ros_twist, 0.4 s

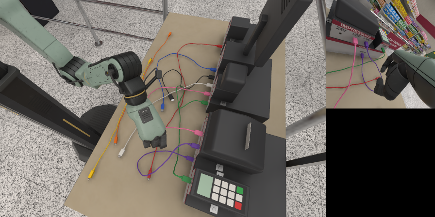R -86 -606 151, -13 6 -99, -64 -77 4, 10, tips 22 36 129, 24 77 130, 8 53 89, -13 49 79. Base. Camera -219 -719 679, 42 20 -89, 35 -94 -5

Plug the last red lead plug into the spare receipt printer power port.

twist: {linear: {x: -0.062, y: 0.031, z: -0.055}, angular: {x: 0.20, y: 0.33, z: 0.58}}
gripper: {position: 0.011}
thumb: {thumb_x: 0.000, thumb_y: 0.000, thumb_z: 0.000}
index: {index_x: 0.000, index_y: 0.000, index_z: 0.000}
middle: {middle_x: 0.000, middle_y: 0.000, middle_z: 0.000}
ring: {ring_x: 0.000, ring_y: 0.000, ring_z: 0.000}
cmd_vel: {linear: {x: 0.000, y: 0.000}, angular: {z: 0.000}}
